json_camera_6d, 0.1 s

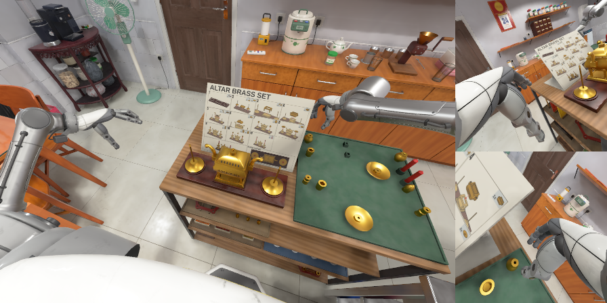R 387 -131 763, -1 62 78, -22 -77 60, 54, tips 13 16 134, 26 86 135, 7 86 135, -10 44 72. L -374 -67 667, 44 47 77, -55 81 -18, 104, tips 9 10 133, 25 -112 135, 6 -113 135, -11 -113 131. Base. Camera 652, 0 -63 -78
{"right": {"position": [0.387, -0.131, 0.763], "rotation": [-0.976, 0.166, -0.141, -0.218, -0.766, 0.604], "gripper": 0.054, "thumb": [0.013, 0.016, 0.134], "index": [0.026, 0.086, 0.135], "middle": [0.007, 0.086, 0.135], "ring": [-0.010, 0.044, 0.072]}, "left": {"position": [-0.374, -0.067, 0.667], "rotation": [0.711, 0.346, -0.613, -0.551, 0.815, -0.179], "gripper": 0.104, "thumb": [0.009, 0.010, 0.133], "index": [0.025, -0.112, 0.135], "middle": [0.006, -0.113, 0.135], "ring": [-0.011, -0.113, 0.131]}, "base": [0.000, 0.000, 0.000]}

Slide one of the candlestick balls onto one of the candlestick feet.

{"right": {"position": [0.388, -0.124, 0.771], "rotation": [-0.976, 0.167, -0.139, -0.217, -0.769, 0.601], "gripper": 0.054, "thumb": [0.013, 0.016, 0.134], "index": [0.026, 0.086, 0.135], "middle": [0.007, 0.086, 0.135], "ring": [-0.010, 0.044, 0.071]}, "left": {"position": [-0.374, -0.067, 0.667], "rotation": [0.710, 0.346, -0.613, -0.551, 0.815, -0.179], "gripper": 0.104, "thumb": [0.009, 0.010, 0.133], "index": [0.025, -0.112, 0.135], "middle": [0.006, -0.113, 0.135], "ring": [-0.011, -0.113, 0.131]}, "base": [0.000, 0.000, 0.000]}
